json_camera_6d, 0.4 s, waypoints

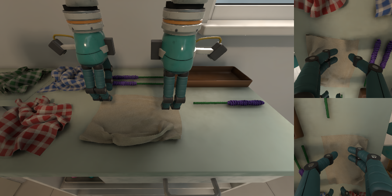R 53 -1 278, 0 73 68, -1 68 -73, 25, tips 0 -22 145, 12 20 147, -12 21 147. L -111 -19 305, 0 74 67, 1 -67 74, 26, tips 0 22 145, 12 -21 147, -12 -21 146. Base. Head 0 42. Camera 1049, 0 -74 -67
{"right": {"position": [0.053, -0.001, 0.278], "rotation": [1.000, 0.008, -0.008, -0.011, 0.678, -0.735], "gripper": 0.025, "thumb": [0.000, -0.022, 0.145], "index": [0.012, 0.020, 0.147], "middle": [-0.012, 0.021, 0.147]}, "left": {"position": [-0.111, -0.019, 0.305], "rotation": [-1.000, -0.012, 0.009, 0.014, -0.669, 0.743], "gripper": 0.026, "thumb": [0.000, 0.022, 0.145], "index": [0.012, -0.021, 0.147], "middle": [-0.012, -0.021, 0.146]}, "base": [0.000, 0.000, 0.000], "head": [-0.002, 0.733]}

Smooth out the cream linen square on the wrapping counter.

{"right": {"position": [0.047, -0.001, 0.283], "rotation": [1.000, 0.008, -0.006, -0.010, 0.680, -0.733], "gripper": 0.024, "thumb": [0.000, -0.021, 0.145], "index": [0.012, 0.019, 0.147], "middle": [-0.012, 0.020, 0.146]}, "left": {"position": [-0.116, 0.000, 0.283], "rotation": [-1.000, -0.012, 0.008, 0.014, -0.665, 0.747], "gripper": 0.022, "thumb": [0.000, 0.021, 0.145], "index": [0.012, -0.018, 0.146], "middle": [-0.012, -0.019, 0.146]}, "base": [0.000, 0.000, 0.000], "head": [-0.002, 0.733]}
